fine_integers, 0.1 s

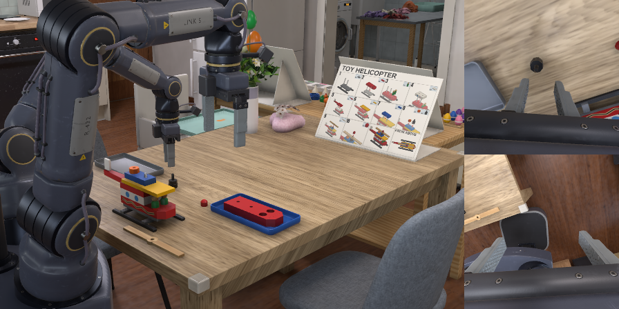R 385 -203 357, 0 0 -100, 0 -100 0, 110. L 535 399 92, 0 0 -100, -21 -98 0, 38. Base. Camera -161 -1186 693, 47 82 -32, 87 -50 0
38533,-20257,35745,31405,7,-42,11000,53466,39940,9238,31222,-3289,75,3760,0,0,0

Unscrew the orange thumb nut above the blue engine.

38492,-20269,35759,31406,6,-22,11000,51555,38698,11357,30549,-7342,-67,3760,-2,-11,-2
